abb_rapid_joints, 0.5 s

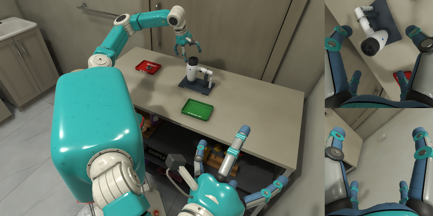R joints 23 64 70 132 -71 90 -79, 265 -390 469, 83 55 -7, 56 -82 13, 126, tips 0 -73 123, 72 0 123, 0 72 123, -72 0 123. L joints 81 80 -54 105 -93 92 -81, 505 367 265, 38 6 -92, -51 -82 -26, 109, tips 0 62 123, 61 0 123, 0 -61 123, -62 0 123. Torso joints 438. Base. Camera 75 -544 796, 21 70 -69, 95 -30 -1
T_ROB_R: MoveAbsJ [23.5,64.1,70.0,132.0,-70.6,90.2,-78.8], vmax, fine, tool0;
T_ROB_R: g_MoveTo 126.1;
T_ROB_R: Set_thumb [0.0,-72.5,123.2];
T_ROB_R: Set_index [72.4,0.0,123.3];
T_ROB_R: Set_middle [0.0,72.4,123.3];
T_ROB_R: Set_ring [-72.4,0.0,123.3];
T_ROB_L: MoveAbsJ [81.2,79.9,-53.7,104.7,-92.8,91.8,-80.7], vmax, fine, tool0;
T_ROB_L: g_MoveTo 109.2;
T_ROB_L: Set_thumb [0.0,61.6,123.2];
T_ROB_L: Set_index [61.3,0.0,123.2];
T_ROB_L: Set_middle [0.0,-61.0,123.0];
T_ROB_L: Set_ring [-61.7,0.0,123.2];
Set_torso [438.0];
Set_base [0.0,0.0,0.0];

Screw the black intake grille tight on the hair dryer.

T_ROB_L: MoveAbsJ [79.6,84.4,-51.2,119.2,-98.1,87.9,-54.4], vmax, fine, tool0;
T_ROB_L: g_MoveTo 109.7;
T_ROB_L: Set_thumb [0.0,60.9,122.9];
T_ROB_L: Set_index [61.7,0.0,122.8];
T_ROB_L: Set_middle [0.0,-61.4,122.9];
T_ROB_L: Set_ring [-62.0,0.0,123.0];
